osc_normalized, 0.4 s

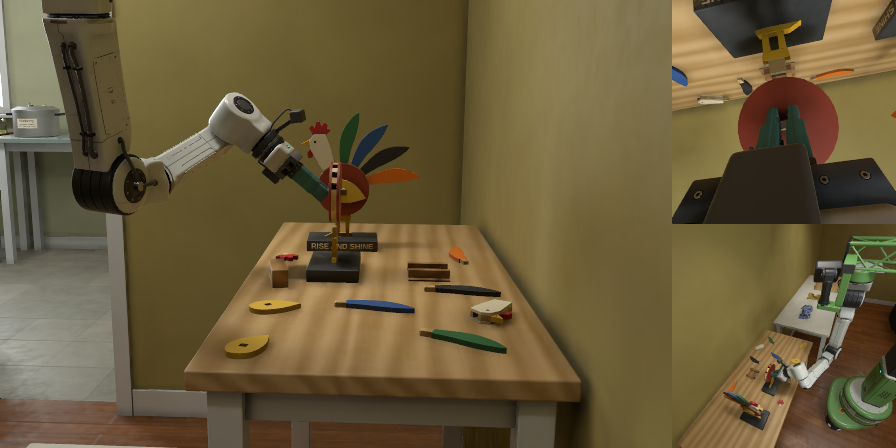R 652 364 962, 76 1 -65, -1 100 1, 10. Base. Camera 767 -1060 1175, -6 98 -19, 100 6 0

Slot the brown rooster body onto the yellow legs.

[-0.003, -0.006, -0.064, -0.006, -0.020, 0.000, 1.00, 0.000, 0.000, 0.000]
